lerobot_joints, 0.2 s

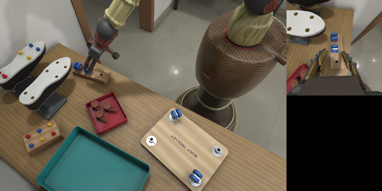R joints 21 26 35 79 -47 20 75, 686 -329 132, 29 -39 -88, -80 -60 -1, 56. Torso joints 268. Base. Camera 807 352 881, -26 -44 -86, -83 55 -3
{"j1.pos": 21.2, "j2.pos": 26.3, "j3.pos": 34.9, "j4.pos": 79.4, "j5.pos": -47.4, "j6.pos": 20.1, "j7.pos": 74.6, "grip.pos": 43, "t1.pos": 267.7, "forward.pos": 0.0, "left.pos": 0.0, "turn_left.pos": 0.0}

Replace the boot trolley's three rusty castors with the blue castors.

{"j1.pos": 21.6, "j2.pos": 28.0, "j3.pos": 35.4, "j4.pos": 76.6, "j5.pos": -48.9, "j6.pos": 21.0, "j7.pos": 76.5, "grip.pos": 43, "t1.pos": 267.7, "forward.pos": 0.0, "left.pos": 0.0, "turn_left.pos": 0.0}
